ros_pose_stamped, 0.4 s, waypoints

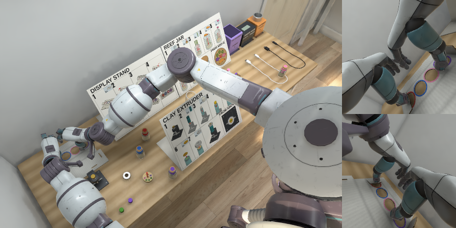R 957 -67 42, 38 0 -93, 93 2 38, 79, tips 22 9 153, 30 108 155, 6 108 154. L 1022 -1 49, 46 -10 -88, -60 70 -39, 79, tips 25 -9 153, 30 -108 155, 6 -109 154. Base. Camera 311 347 1185, 18 -53 -83, -95 -32 0
right_pose: {position: {x: 0.9569, y: -0.0671, z: 0.0420}, orientation: {x: 0.686, y: 0.702, z: 0.133, w: 0.137}}
right_gripper: {position: 0.0787}
right_thumb: {thumb_x: 0.0218, thumb_y: 0.0092, thumb_z: 0.1534}
right_index: {index_x: 0.0297, index_y: 0.1081, index_z: 0.1547}
right_middle: {middle_x: 0.0059, middle_y: 0.1085, middle_z: 0.1545}
left_pose: {position: {x: 1.0225, y: -0.0009, z: 0.0491}, orientation: {x: -0.365, y: 0.898, z: -0.137, w: 0.201}}
left_gripper: {position: 0.0790}
left_thumb: {thumb_x: 0.0245, thumb_y: -0.0090, thumb_z: 0.1533}
left_index: {index_x: 0.0298, index_y: -0.1082, index_z: 0.1548}
left_middle: {middle_x: 0.0059, middle_y: -0.1086, middle_z: 0.1544}
base: {forward: 0.0000, left: 0.0000, turn_left: 0.000}

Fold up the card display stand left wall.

right_pose: {position: {x: 0.9571, y: -0.0664, z: 0.0275}, orientation: {x: 0.685, y: 0.700, z: 0.138, w: 0.145}}
right_gripper: {position: 0.0944}
right_thumb: {thumb_x: 0.0236, thumb_y: -0.0067, thumb_z: 0.1514}
right_index: {index_x: 0.0297, index_y: 0.1082, index_z: 0.1547}
right_middle: {middle_x: 0.0059, middle_y: 0.1079, middle_z: 0.1545}
left_pose: {position: {x: 1.0252, y: -0.0001, z: 0.0426}, orientation: {x: -0.366, y: 0.898, z: -0.138, w: 0.201}}
left_gripper: {position: 0.0815}
left_thumb: {thumb_x: 0.0199, thumb_y: -0.0061, thumb_z: 0.1533}
left_index: {index_x: 0.0298, index_y: -0.1084, index_z: 0.1550}
left_middle: {middle_x: 0.0059, middle_y: -0.1088, middle_z: 0.1544}
base: {forward: -0.0001, left: 0.0000, turn_left: 0.000}
